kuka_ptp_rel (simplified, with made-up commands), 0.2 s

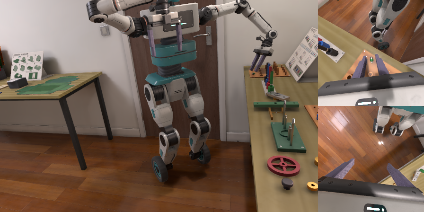R joints 121 50 -98 113 -66 97 -117, 388 -209 1076, 0 0 -100, 0 100 0, 128. L joints 25 99 -80 75 150 -69 34, 191 543 784, -1 -58 -82, -100 2 0, 34. Torso joints 358. Base. Camera 1389 -687 1264, -86 34 -39, 42 90 -13

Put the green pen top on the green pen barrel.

L: PTP_REL {A1 -0.01, A2 0.11, A3 0.05, A4 0.20, A5 -0.09, A6 0.10, A7 0.24}
